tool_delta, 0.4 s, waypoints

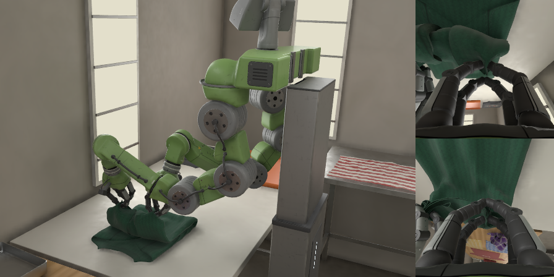R -156 660 1347, -31 93 -19, 86 19 -47, 0, tips 18 -2 147, 18 7 148, -18 12 145, -18 -5 145. L -277 646 1399, 12 91 39, -91 -5 41, 1, tips 18 8 146, 18 -8 144, -18 -5 147, -18 4 147. Base. Camera 779, 1 28 96, 100 -3 0

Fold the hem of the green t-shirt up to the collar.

R536490443504500501501t500534474i500451458m500457469r500541467 L434500482497499500499t500469479i500540470m500543463r500456462 B500500500
